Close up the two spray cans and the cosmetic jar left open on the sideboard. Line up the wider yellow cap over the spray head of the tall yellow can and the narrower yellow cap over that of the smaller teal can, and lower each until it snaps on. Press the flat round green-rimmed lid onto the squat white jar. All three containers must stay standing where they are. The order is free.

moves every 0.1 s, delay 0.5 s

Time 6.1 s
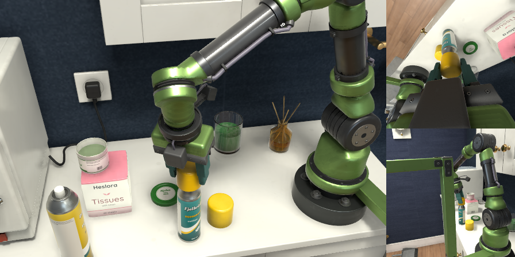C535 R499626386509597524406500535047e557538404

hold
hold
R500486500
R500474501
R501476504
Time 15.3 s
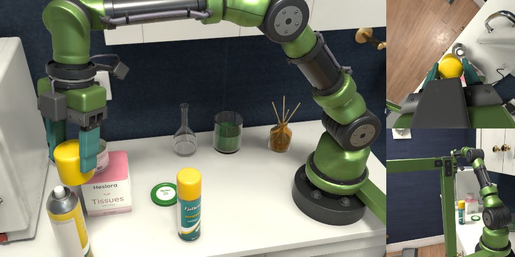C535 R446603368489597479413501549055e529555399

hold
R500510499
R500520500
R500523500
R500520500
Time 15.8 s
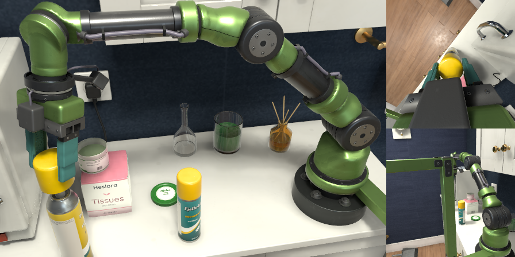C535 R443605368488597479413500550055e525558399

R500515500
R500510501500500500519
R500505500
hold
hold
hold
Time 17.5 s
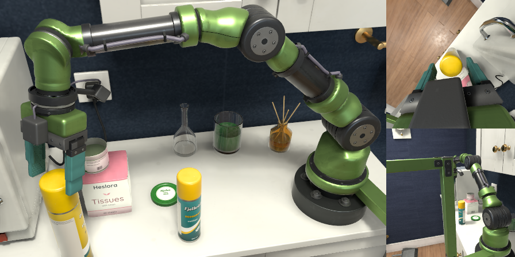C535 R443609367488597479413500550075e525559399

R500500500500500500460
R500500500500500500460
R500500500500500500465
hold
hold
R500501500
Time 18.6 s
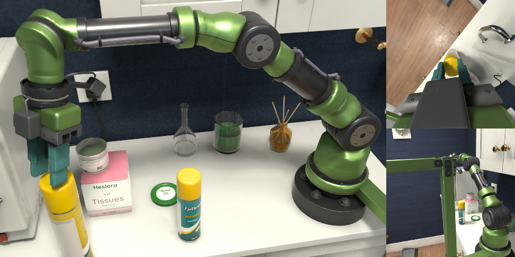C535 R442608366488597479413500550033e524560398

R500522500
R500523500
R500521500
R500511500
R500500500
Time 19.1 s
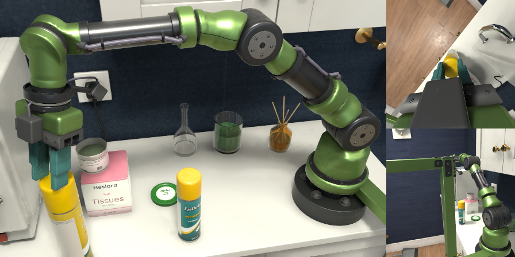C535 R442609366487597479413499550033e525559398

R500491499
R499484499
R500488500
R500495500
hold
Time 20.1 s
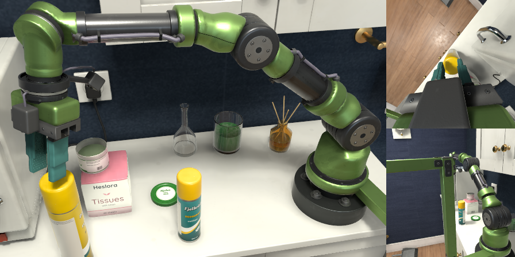C535 R442605365488597479413500550033e523561397

R527474530504505496537
R531488534504505496500
R530509533504505496500
R527528530504505496500
R524539526504504496500
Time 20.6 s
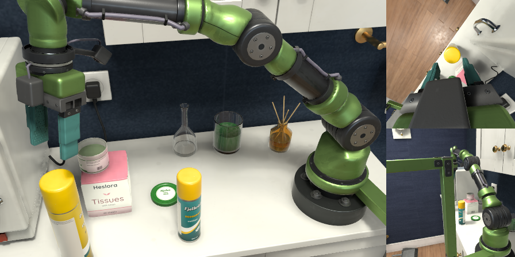C535 R448591372490598484416501554071e526557399

R522542524504504496500
R521544522504505496500
R520544522504505497500
R520543522505505497500
R520543522504505496500
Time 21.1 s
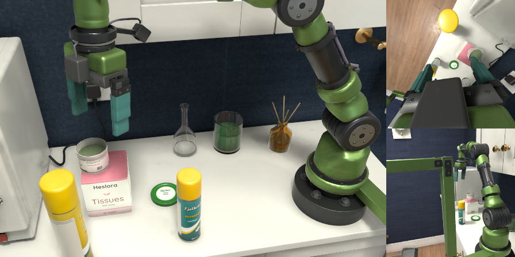C535 R464601390496600492422502562094e542544405

R520543521504504496500
R520544521504504496500
R519544520504505496500
R517544520504505497500
R515544516504504497500
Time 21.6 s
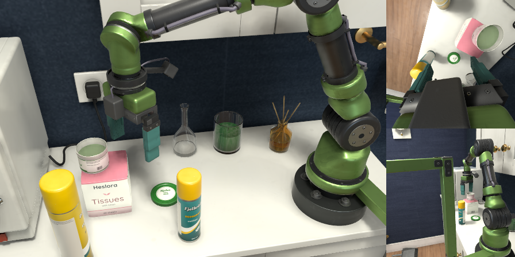C535 R474622401502600499427502569094e547541407

R512542512504504497500
R507533508503503498500
R503523504501502499500
R501511501
R500503500
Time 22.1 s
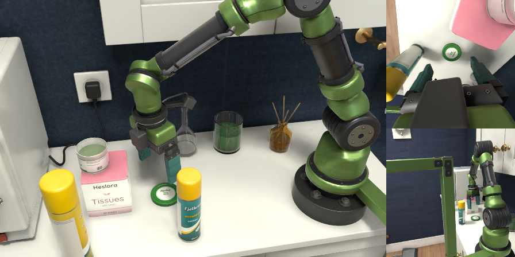C535 R484646412508599506433501575094e542544407

hold
hold
R500508500501500500500
R500517500
R500518500
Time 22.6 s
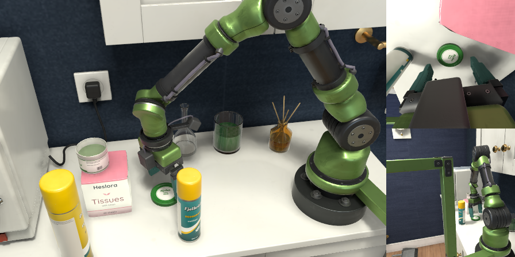C535 R486657414511599508436501577094e537547407

R500514500
R500508500
hold
hold
R500500500500500500474
hold
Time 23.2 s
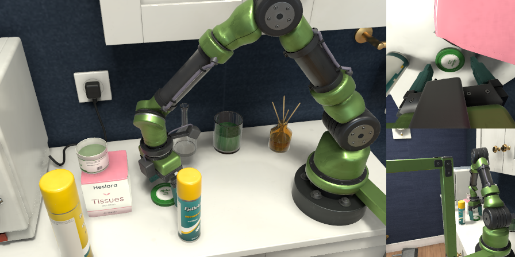C535 R485664414511599509436500577094e533550406

hold
hold
hold
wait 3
R500497500
R499486499
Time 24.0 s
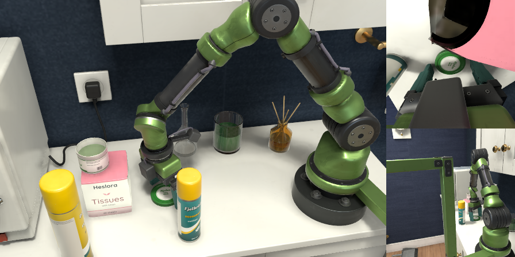C535 R486665414511599509436500577077e532551406

R498472497
R497459495
R495452493
R490450490
R486451488
R480455485
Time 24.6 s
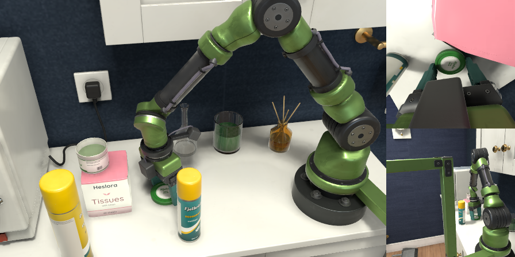C535 R485658414510599509436500577072e536548406

R473460484
R463469488
R456478495
R452488505
R452496514
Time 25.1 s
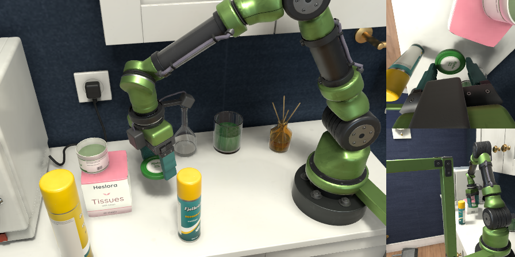C535 R479632408511599509436500577072e544543406

R460501518
R470504516
R484503510
R495502504
R499500501
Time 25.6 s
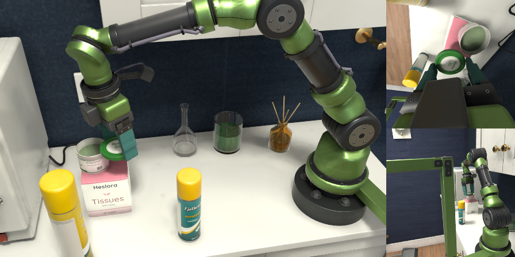C535 R458621406511599509436500577072e527556404

hold
R500501500
R500506500
R500511500
R500512500
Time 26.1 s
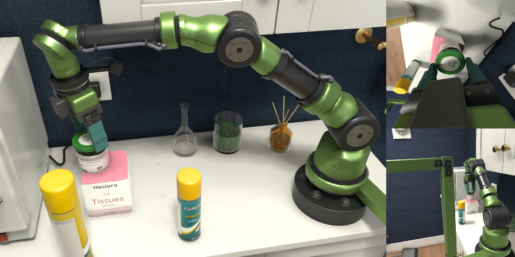C535 R448622411511599509436500577072e519564406

R500510500500500500516
hold
hold
hold
hold
hold
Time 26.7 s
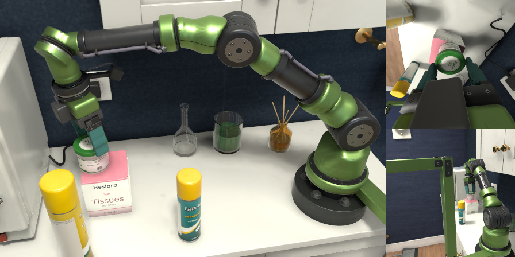C535 R448627411511599509436500577072e519564406

R502493502
R504486504500500500460
R503489503500500500460
R501496501500500500460
hold
hold
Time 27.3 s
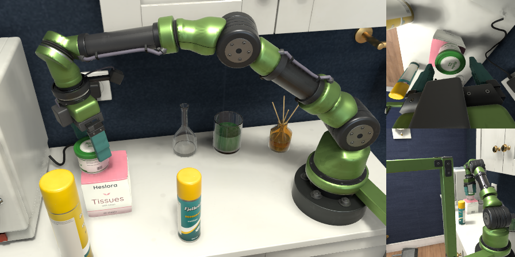C535 R448626412511599509436500577088e519564406

R500500500500500500471
hold
hold
R500501500
R500504500
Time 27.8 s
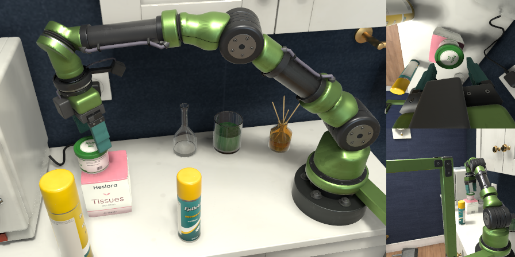C535 R449623413511599509436500577061e520562407

R500509500
R501513500
R501515500
R502518499
R502521499
R502523499
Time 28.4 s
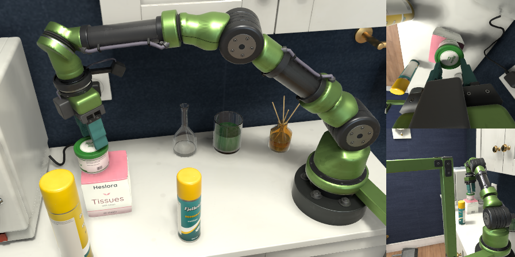C535 R449624413511599509436500577047e520563407

R502521499
R501511499
R500500499
R500491499
R500484500
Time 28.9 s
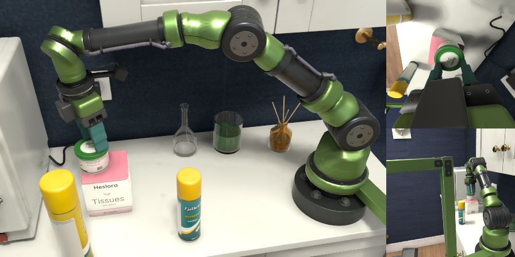C535 R449625413509599508436499577047e521561407

R500487500
R500495500
hold
hold
R504494489500500500540
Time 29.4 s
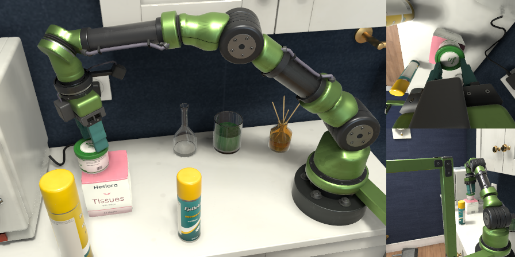C535 R449623412511599509436500577047e520562407

R508489477500500500540
R511484469500500500540
R512483466500500500540
R510486471500500500540
R507490480500500500533
R504494490
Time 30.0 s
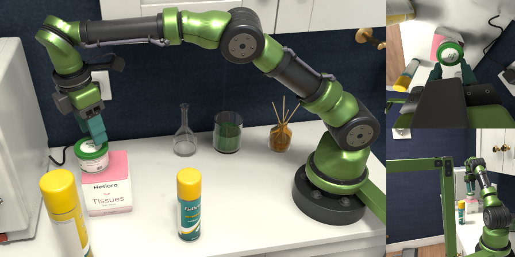C535 R450619409511599509436500577047e522560405

R501498496
hold
R500501500
hold
hold
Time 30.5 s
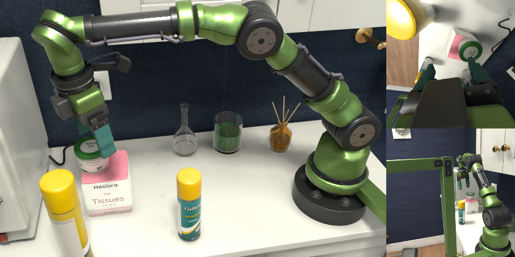C535 R455612395510599509436499577092e526557400

hold
hold
hold
hold
hold
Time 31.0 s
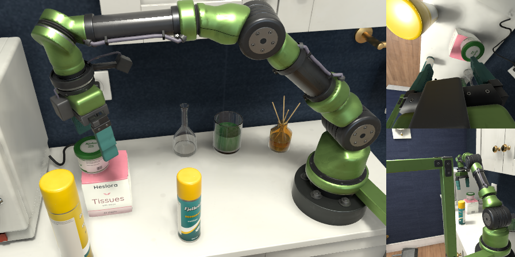C535 R455612395510599509436500577094e526557400

hold
hold
hold
hold
hold
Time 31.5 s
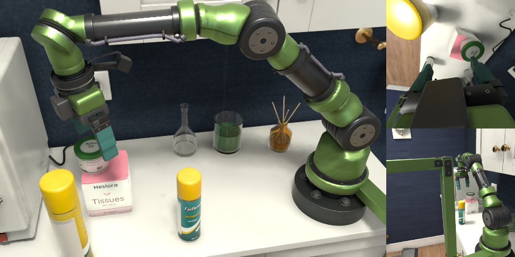C535 R455612395510599509436500577094e526557400

hold
hold
hold
hold
hold
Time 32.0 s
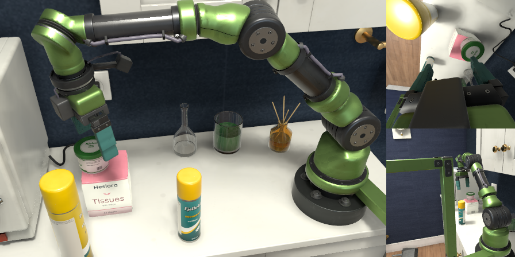C535 R455612395510599509436500577094e526557400

done
